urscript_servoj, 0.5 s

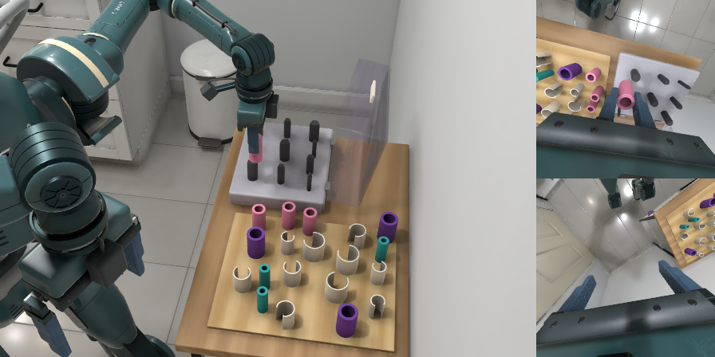R joints 141 26 -109 89 -45 97 -122, 404 -103 443, 0 0 -100, 0 100 0, 110. L joints 80 111 -83 128 91 -87 40, 251 455 169, 0 0 -100, -38 92 0, 27. Torso joints 402. Base. Camera 765 -342 1040, -36 59 -72, 86 52 0
servoj([2.4664, 0.4487, -1.9067, 1.5470, -0.7860, 1.7005, -2.1290]) # right
rq_move(0) # right
servoj([1.4049, 1.9380, -1.4475, 2.2412, 1.5934, -1.5098, 0.6974]) # left
rq_move(193) # left
set_torso([0.402])
set_base([0.000, 0.000, 0.0000])

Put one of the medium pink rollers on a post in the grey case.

servoj([1.3905, 2.1286, -1.4779, 2.0924, 1.6156, -1.4821, 0.3581]) # left
rq_move(216) # left
set_base([0.000, 0.000, 0.0004])
